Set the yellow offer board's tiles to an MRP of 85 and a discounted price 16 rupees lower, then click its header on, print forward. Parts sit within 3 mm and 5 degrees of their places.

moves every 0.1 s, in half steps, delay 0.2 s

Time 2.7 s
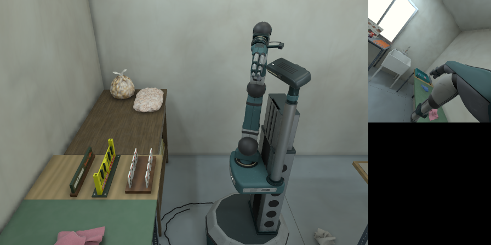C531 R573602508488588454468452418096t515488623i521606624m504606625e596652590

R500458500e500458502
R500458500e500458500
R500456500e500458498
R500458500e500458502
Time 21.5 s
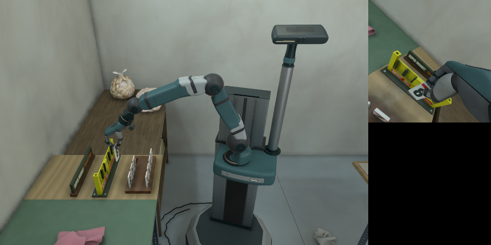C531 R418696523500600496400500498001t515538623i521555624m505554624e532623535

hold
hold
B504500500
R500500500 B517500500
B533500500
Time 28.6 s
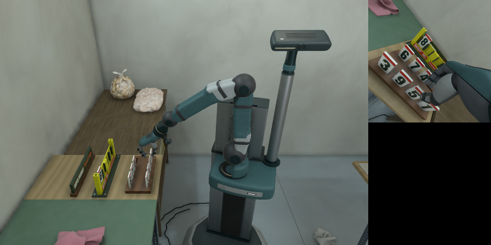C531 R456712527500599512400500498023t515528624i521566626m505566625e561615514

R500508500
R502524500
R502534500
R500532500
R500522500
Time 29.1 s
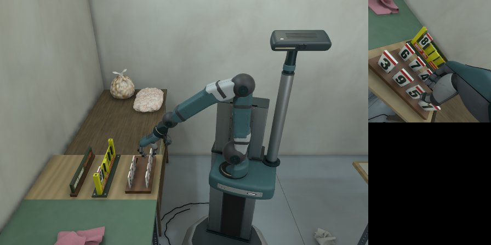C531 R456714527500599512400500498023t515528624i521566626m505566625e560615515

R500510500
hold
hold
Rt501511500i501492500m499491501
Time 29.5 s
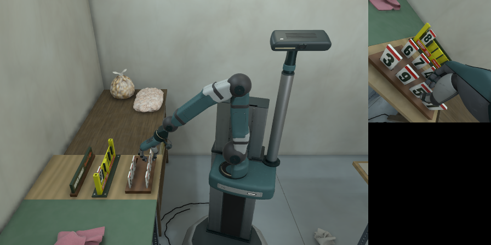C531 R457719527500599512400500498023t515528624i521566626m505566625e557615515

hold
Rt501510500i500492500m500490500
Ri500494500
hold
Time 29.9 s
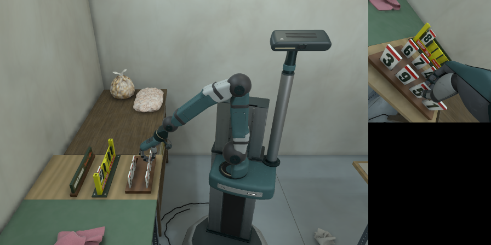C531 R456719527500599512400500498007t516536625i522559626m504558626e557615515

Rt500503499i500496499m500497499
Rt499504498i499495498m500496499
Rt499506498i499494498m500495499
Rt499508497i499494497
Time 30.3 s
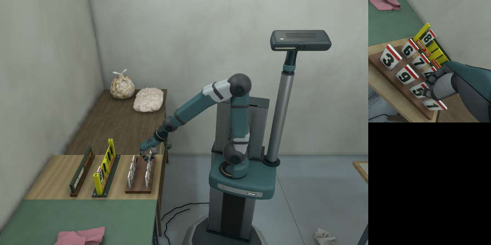C531 R456718527500599512400500498003t516537625i522556626m504555625e557615515

Rt499510497i499494497m500496498
Rt499512497m500497498
hold
hold
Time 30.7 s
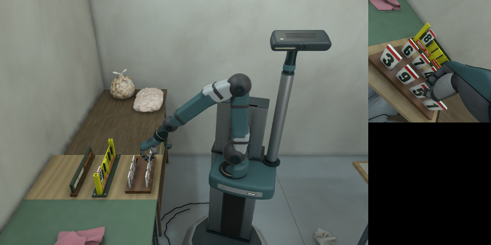C531 R456719527500599512400500498001t515537625i521554625m504554625e557615515

hold
hold
hold
R500486500
R500468500
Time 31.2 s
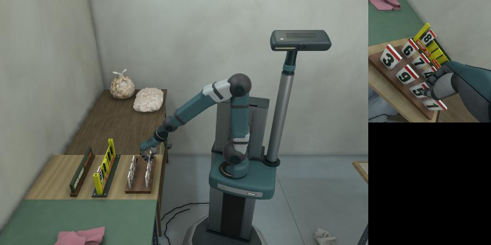C531 R456718527500599512400500498001t515539625i520555625m504555626e557615515

R500444500
R498426500
R485412496
R469412489498500500500
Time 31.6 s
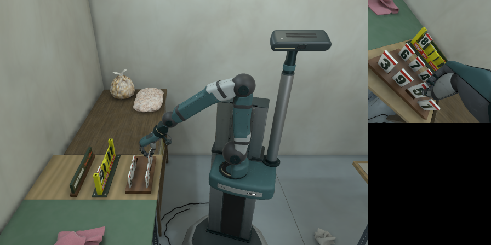C531 R456710527500599512400500498001t515539625i520555625m504555626e561615514

R440440480496500498500
R414474471494498499500
R400496466494498501500
R400500464492500501500
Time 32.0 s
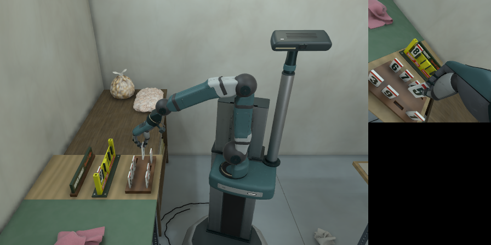C531 R448695524500599510400500497001t515539625i520555625m504555626e562615514

R402502464492502501500
R399504462492502503500
R402504464494502503500
R408502468494502503500
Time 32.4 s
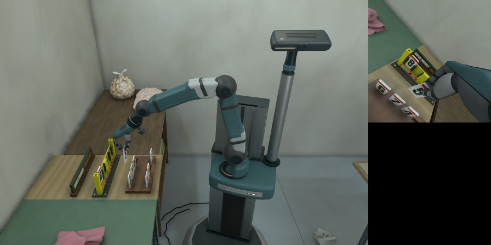C531 R429695518501600506400501497001t515539625i520555625m504555626e542617515

R425502474494502503500
R446502480
R472500487
R491500495
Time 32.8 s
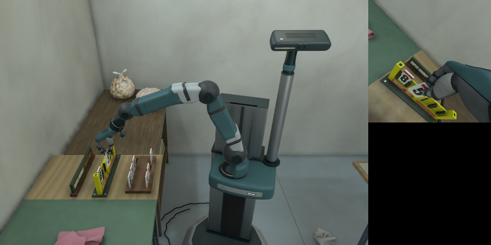C531 R411696512500600501400500499001t515539625i520555625m504555626e525622515

hold
hold
R494504501500500498500
R486510501502498496500
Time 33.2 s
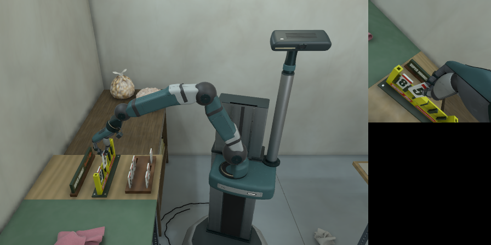C531 R407696510500600501400500499001t515539625i520555625m504555626e522624514

R482508502
R480504500
R484500500
R488500501
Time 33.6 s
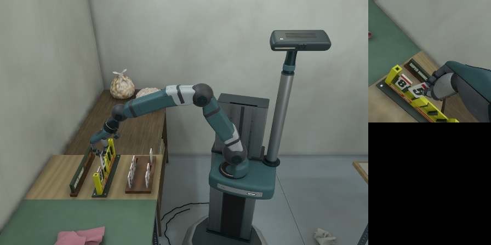C531 R404697510501600501400502498001t515539625i520555625m504555626e519625514

R495500507
R499500510502500502500
R501504508
R500506502
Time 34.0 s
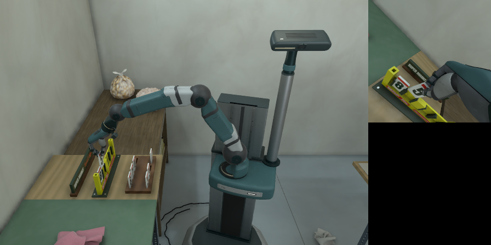C531 R402697511501600502400501498001t515539625i520555625m504555626e517627515

R500508498
R500508498
R502506496502498500500
R501504494502496500500
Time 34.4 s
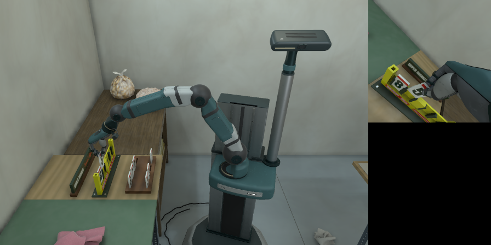C531 R402699512501600502400501498001t515539625i520555625m504555626e517627515

R501504492502496500500
R501502492502496500500
R501502492502496500500
R501502492502496500500
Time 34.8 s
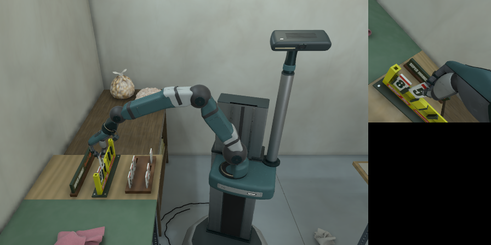C531 R402700510501600503400501495001t515539625i520555625m504555626e517627514

hold
hold
hold
R502512498
R502526498
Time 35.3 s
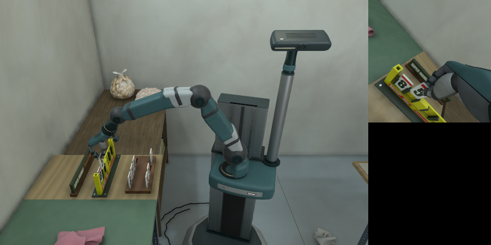C531 R403700509501600504400501493001t515538625i520555625m504555625e517627514

R500538498
R500542500
R500534500
R502522500
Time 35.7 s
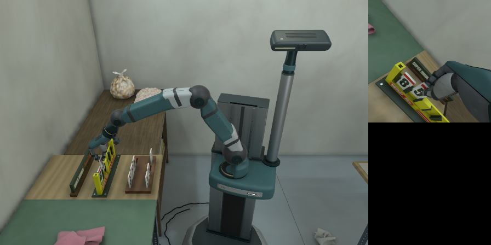C531 R403703509501600504400501493001t515538625i520555625m504554625e516628514

R500512498
R500504498
hold
hold
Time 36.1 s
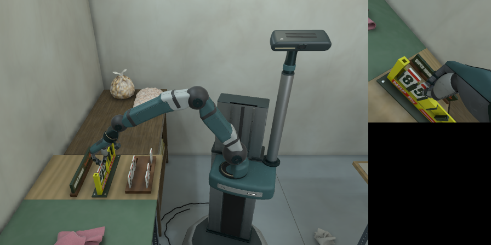C531 R403710509501600504400501493001t515539625i520555625m504554625e514628514

Rt499501500i500499500m501500500
Rt500499500i500499500m500499500
R500494500t500498500i500502500m500502500
R500486500t500496500i500504500m499504500
R502470500t500490499i500511500m500510500
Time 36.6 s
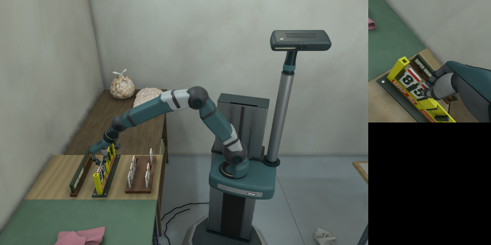C531 R403710509501600504400501493003t514537625i520556625m504555626e514628514

R508460497t500490499i500511500m500510500
R535462488498502500500t500493499i501506500
R566476477494504501500
R587498471492504501500t501500500
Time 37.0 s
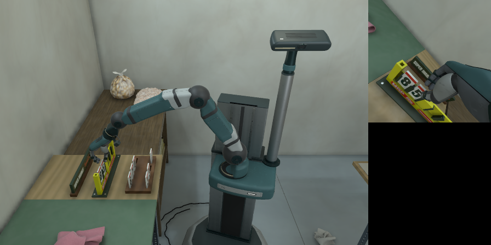C531 R403705509501600504400501493019t515529625i520565625m504563626e516627514

R593520468492504501500
R593536468492504499500
R589540468492504499500
R573536472494502499500
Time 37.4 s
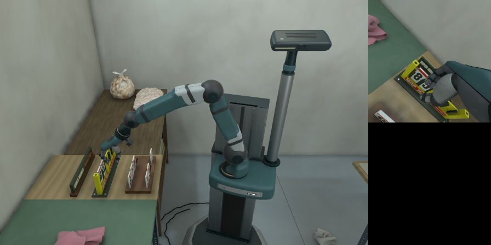C531 R419704503500600499400500496024t515527624i521566625m504566626e531620513

R554528478494502499500
R529516487
hold
R502500498
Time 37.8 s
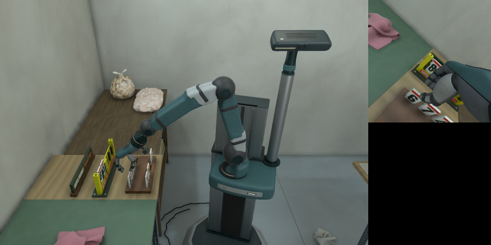C531 R435711498499600494400499498024t515527624i521566625m504566626e541617513

hold
hold
hold
R498516500
R500532500
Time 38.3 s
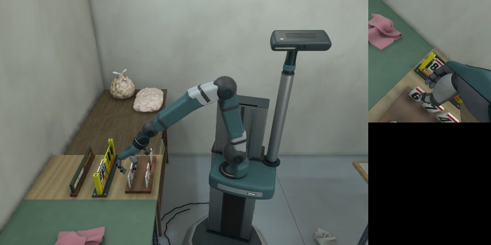C531 R436712497500600494400500498024t515527624i521566625m504566626e542617513

R500536500
R500528500
R500516500
hold
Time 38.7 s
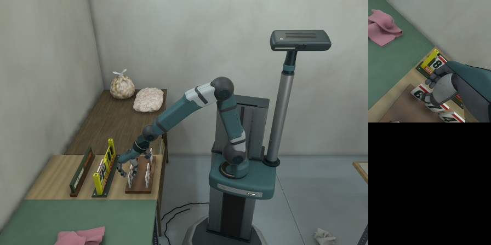C531 R436717497500600494400500498024t515527624i521566625m504566626e539618512

hold
hold
Rt501512500i500492500m500490500
hold
Ri500492500m500490500
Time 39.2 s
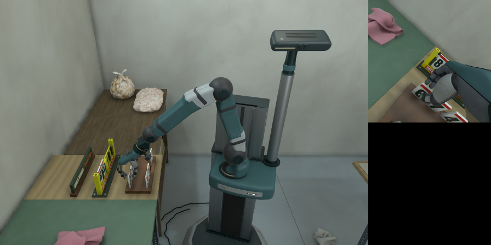C531 R436719497500600494400500498024t515527624i521566625m504566626e538618512

Ri500493500
hold
Rt499503500m501496499
Rt499505499i499496499m501495498
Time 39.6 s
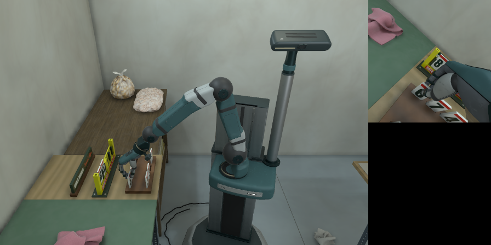C531 R436719497500600494400500498004t516538625i521557626m504556626e538618512

Rt499507498i499495498m501495497
Rt499508497i499494497
Rt498510496i499493497m500496496
Rt499512496
hold
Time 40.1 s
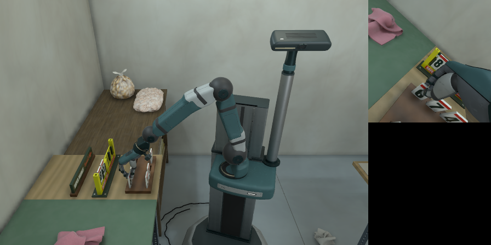C531 R436719497500600494400500498002t516537625i521555625m505554625e538618512

hold
hold
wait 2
R500486502
R498468502
